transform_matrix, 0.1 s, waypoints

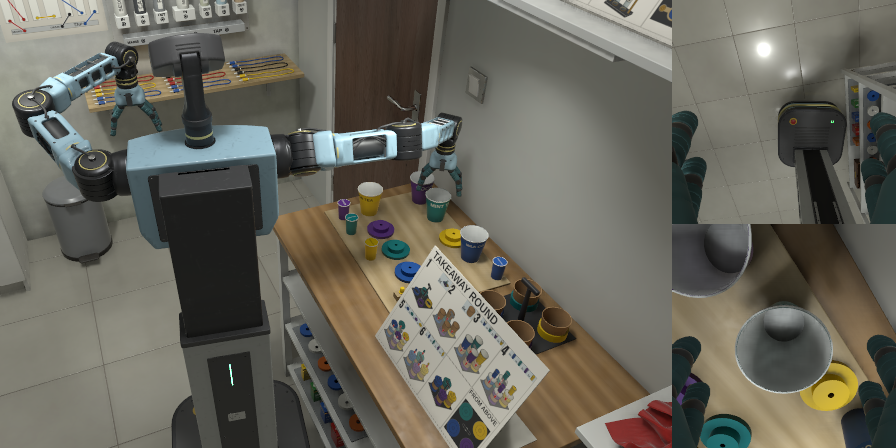R 304 -725 131, 0 0 -100, -45 -89 0, 111, tips 19 -64 131, 19 64 131, -19 64 131, -19 -64 131. L 524 181 330, 0 0 -100, 0 -100 0, 112, tips 19 66 131, 19 -66 131, -19 -66 131, -19 66 131. Base. Camera -1175 -10 1207, 77 -20 -61, -23 -97 2
right matrix: 0.895 -0.447 -0.001 0.304 -0.447 -0.895 -0.002 -0.725 0.000 0.002 -1.000 0.131; gripper: 0.111; thumb: 0.019 -0.064 0.131; index: 0.019 0.064 0.131; middle: -0.019 0.064 0.131; ring: -0.019 -0.064 0.131
left matrix: 1.000 0.000 -0.001 0.524 0.000 -1.000 0.001 0.181 -0.001 -0.001 -1.000 0.330; gripper: 0.112; thumb: 0.019 0.066 0.131; index: 0.019 -0.066 0.131; middle: -0.019 -0.066 0.131; ring: -0.019 0.066 0.131
base: 0.000 0.000 0.000

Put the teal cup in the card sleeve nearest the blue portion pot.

right matrix: 0.894 -0.447 -0.001 0.304 -0.447 -0.894 -0.002 -0.725 0.000 0.003 -1.000 0.104; gripper: 0.088; thumb: 0.019 -0.051 0.131; index: 0.019 0.052 0.131; middle: -0.019 0.051 0.131; ring: -0.019 -0.053 0.131
left matrix: 1.000 0.000 -0.001 0.524 0.000 -1.000 0.000 0.181 -0.001 0.000 -1.000 0.329
base: 0.001 0.000 0.000
